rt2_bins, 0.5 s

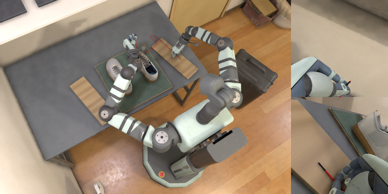R 539 -254 768, 0 -1 -100, -18 98 -1, 0, tips 15 34 91, 16 44 92, 6 36 59, -8 34 53. L 620 37 1107, 49 -82 -28, -86 -51 -1, 0, tips 11 -35 106, 14 -45 106, 5 -38 54, -8 -36 48. Base. Camera -35 455 2260, 26 -23 -94, -52 -85 6

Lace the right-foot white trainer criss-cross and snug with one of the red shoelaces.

0 129 128 132 128 128 128 254 128 128 128 128 128 128 128 128 126 128 128 126 130 141 123 132 126 124 255 128 128 128 128 128 128 128 128 128 128 128 128 128 128 128
